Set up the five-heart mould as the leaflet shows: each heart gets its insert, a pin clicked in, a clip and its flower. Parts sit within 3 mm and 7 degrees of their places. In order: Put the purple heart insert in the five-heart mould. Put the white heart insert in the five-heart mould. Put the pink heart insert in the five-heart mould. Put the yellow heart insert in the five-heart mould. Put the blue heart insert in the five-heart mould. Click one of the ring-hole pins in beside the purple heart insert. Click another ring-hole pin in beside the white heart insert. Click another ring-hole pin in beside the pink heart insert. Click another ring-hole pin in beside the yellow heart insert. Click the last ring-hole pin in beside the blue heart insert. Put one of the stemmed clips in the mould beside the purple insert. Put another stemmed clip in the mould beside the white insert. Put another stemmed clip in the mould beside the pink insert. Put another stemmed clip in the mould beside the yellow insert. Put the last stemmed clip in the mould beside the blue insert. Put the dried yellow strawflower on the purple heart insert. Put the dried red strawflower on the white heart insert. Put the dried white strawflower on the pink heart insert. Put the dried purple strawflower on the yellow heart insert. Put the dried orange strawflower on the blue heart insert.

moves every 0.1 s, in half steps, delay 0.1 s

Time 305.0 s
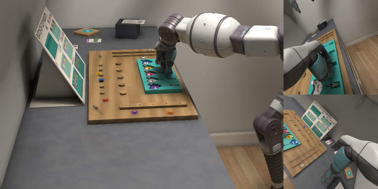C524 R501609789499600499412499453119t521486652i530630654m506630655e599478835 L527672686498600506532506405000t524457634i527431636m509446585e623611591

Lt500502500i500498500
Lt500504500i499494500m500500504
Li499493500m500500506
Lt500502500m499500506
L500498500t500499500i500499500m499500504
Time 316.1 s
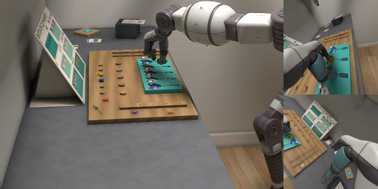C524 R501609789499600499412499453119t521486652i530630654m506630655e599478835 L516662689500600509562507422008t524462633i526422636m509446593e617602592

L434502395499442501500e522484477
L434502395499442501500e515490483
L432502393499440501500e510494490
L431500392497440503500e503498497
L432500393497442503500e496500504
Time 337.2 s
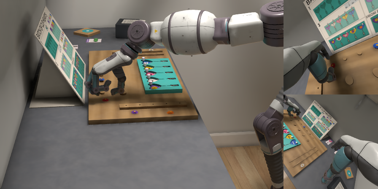C524 R501609789499600499412499453119t521486652i530630654m506630655e599478835 L473671626494600498596506528020t524470633i525413635m509446592e610600598

L501518499
L501514499
hold
hold
Lt500498500i500502500
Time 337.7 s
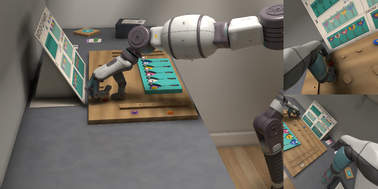C524 R501609789499600499412499453119t521486652i530630654m506630655e599478835 L473675626494600498596506528020t524470633i525413635m509446592e610602599

Lt500495500i500505500
hold
Li500505500
Li500505500
Lt500499500i500505500
Lt500498500i500505500
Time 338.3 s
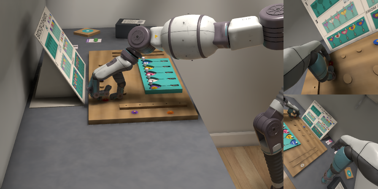C524 R501609789499600499412499453119t521486652i530630654m506630655e599478835 L473675626494600498596507528012t524465633i526420635m509446592e610602599

Lt500497500i500505500
Lt500497500i500505500
Lt500497500i500505500
Lt500501499i500501499
Lt501498498i501503498m500500498
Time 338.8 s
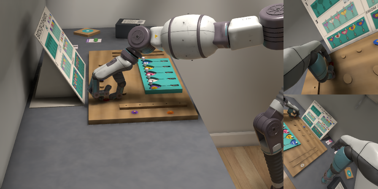C524 R501609789499600499412499453119t521486652i530630654m506630655e599478835 L473675626494600498596507528006t524463634i527426636m509446592e610602599

Lm500501496
Lt501496499i501504499
Lt500496499m500500496
Lm500500496
Lm500500496
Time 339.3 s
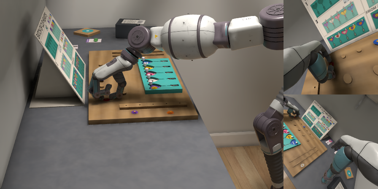C524 R501609789499600499412499453119t521486652i530630654m506630655e599478835 L473675626494600498596507528006t524463633i527427636m509446587e610602599

Lm500500496
L500494500
L501486501m500499497
L510476510e505482490
L521472522
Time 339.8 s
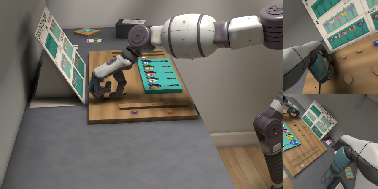C524 R501609789499600499412499453119t521486652i530630654m506630655e599478835 L473674626494600498596507528007t524463633i527427636m509446582e610601598

L537468536
L554470551501502499500
L565468560e525488471
L570472568e521486475
L573482571e520496481
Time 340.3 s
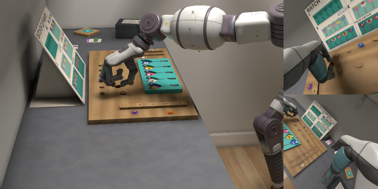C524 R501609789500600499412499453119t521486652i530630654m506630655e599478835 L487665639493600498596507528007t524463633i527427636m509445581e617597590

L576496571e517506486
L576506571500500497500e514512492
L573512571e509514497
L565518563e506516500
L554524551e504522504
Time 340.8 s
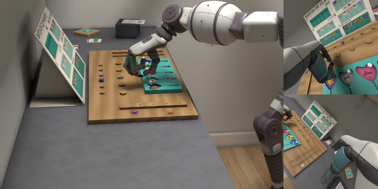C524 R501609789499600499412499453119t521486652i530630654m506630655e599478835 L505664657493600498596507528007t524463633i527427636m509445581e621600588

L536520535e501514504
L521510522
L511506509
hold
L500500500
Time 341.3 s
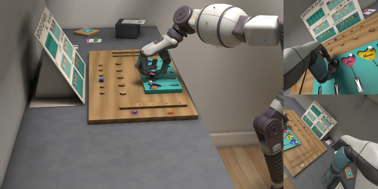C524 R501609789500600499412499453119t521486652i530630654m506630655e599478835 L514668665494600498596506528007t524463633i527427636m509445581e622603589

hold
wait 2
L500506500
L500512500
L500516500
L499514499
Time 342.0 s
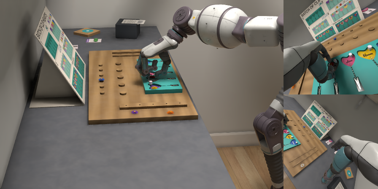C524 R501609789499600499412499453119t521486652i530630654m506630655e599478835 L514669665494600498596506528007t524463633i527427636m509445581e622604589

L500512500
L500508500
hold
hold
Lt501497499i500503498
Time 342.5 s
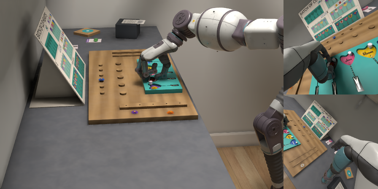C524 R501609789499600499412499453119t521486652i530630654m506630655e599478835 L514672665494600498596506528007t524463633i527427636m509445581e622605589

L500498500t500499500i500501500
Lt500501500i500499500
hold
Lt500502500i500498500
Lt500504500i499493500m500501505
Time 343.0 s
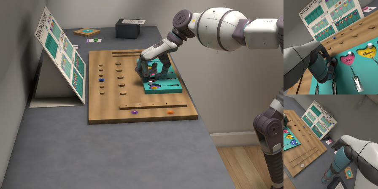C524 R501609789499600499412499453119t521486652i530630654m506630655e599478835 L514672665494600498596506528008t524464633i527426636m509445581e622605589

Li499493500m500500507
Lt500501500m500500508
Li499498499m500500506
L500492500t500503500i499495499m500500504
L500484503i499495500m500500503
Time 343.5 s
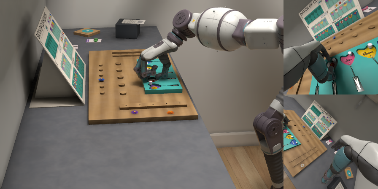C524 R501609789499600499412499453119t521486652i530630654m506630655e599478835 L514671665494600498596506528015t524467633i526417635m509446591e622605589

L500474514
L500470533500502500500e480484511
L500468561500506500500e467484523
L500470585500510500500e457490536
L500482602500510500500e448498549
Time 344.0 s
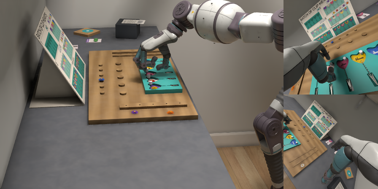C524 R501609789499600500412499453119t521486652i530630654m506630655e599478835 L514663678494600499597506524020t524470633i525414636m509446593e615602594

L501494612499510499500e443506559
L502500616499512499500e444512566
L501500617500512500500e447510569
L501500617501512501500e448508571
L502500616501512501500e451510574
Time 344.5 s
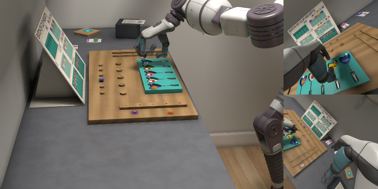C524 R501609789499600500412499453119t521486652i530630654m506630655e599478835 L513663706494600499599506514020t524470633i525414636m509446593e603604608

L502500616500512500500e454510577
L501498615500512500500e457506582
L502500616500512500500e459506585
L500500616501510501500e465514588
L502506616501510501500e478546593
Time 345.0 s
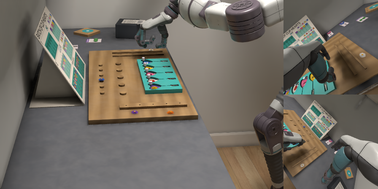C524 R501609789500600500412499453119t521486652i530630654m506630655e599478835 L514663741494600500600506503020t524470633i525414636m509446593e588607635

L502512613501512501500e485548592
L503524599501510501500e486530582
L501530582500508503500
L501528557500506500500
L500516533501504501500e503524530
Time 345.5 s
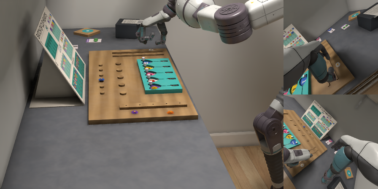C524 R501609790499600500412499453119t521486652i530630654m506630655e599478835 L514669766495600500600505494020t524470633i525414636m509446593e585615655

L500506514e508522512
Le504512502
hold
hold
L499508499
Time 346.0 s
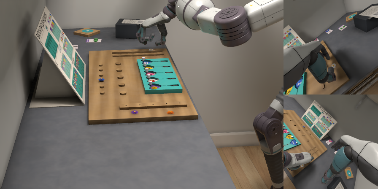C524 R501609789499600499412499453119t521486652i530630654m506630655e599478835 L514670768494600501600506493020t524470633i525414636m509446593e586618657

L499518499
L500524500
L500524500
L500520500
L500514500e510522505
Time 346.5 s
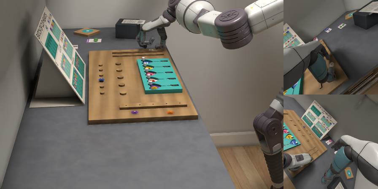C524 R501609789499600499412499453119t521486652i530630654m506630655e599478835 L514675768494600501600506493020t524470633i525414636m509446593e587620657

Le510520505
L500502500
hold
Lt500498500i500502500
Lt500495500i501506500
hold
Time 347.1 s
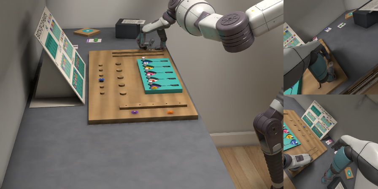C524 R501609789499600499412499453119t521486652i530630654m506630655e599478835 L514676768494600501600506493019t524470633i525414636m509446593e588623658

Li501506500
Li501505500
Lt500499500i501505500
Lt500498500i500505500
Lt500496500i500505500
